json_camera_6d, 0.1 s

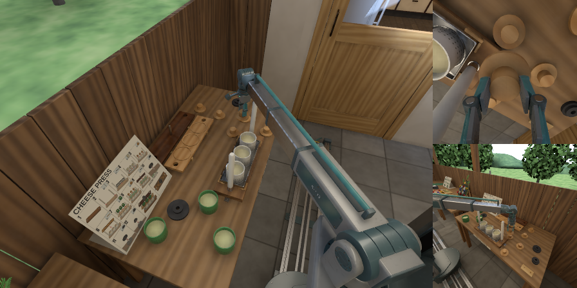R 149 -186 1348, 1 68 73, -33 -69 65, 38. Base. Camera 1030, -1 -68 -73
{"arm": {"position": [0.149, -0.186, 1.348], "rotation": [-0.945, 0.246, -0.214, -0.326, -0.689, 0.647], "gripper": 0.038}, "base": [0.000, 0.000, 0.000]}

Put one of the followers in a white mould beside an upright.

{"arm": {"position": [0.101, -0.173, 1.305], "rotation": [-0.945, 0.244, -0.216, -0.326, -0.688, 0.648], "gripper": 0.000}, "base": [0.000, 0.000, 0.000]}
